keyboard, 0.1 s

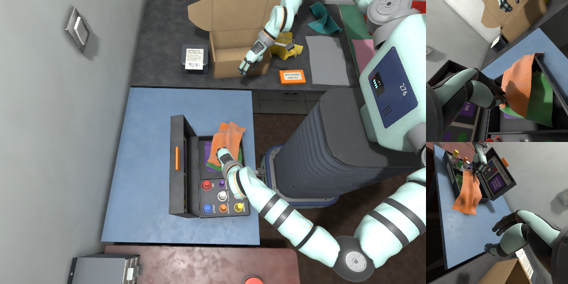R 151 709 594, -7 100 -5, -81 -9 -58, 29, tips 13 19 104, 18 60 105, 3 60 105. L 49 774 256, -8 99 15, 46 17 -87, 0, tips 11 -31 104, 18 -40 105, 4 -33 103. Base. Camera 870, 2 92 39, 100 -2 0

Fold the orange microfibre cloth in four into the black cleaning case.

R> x1 L> r1 s6
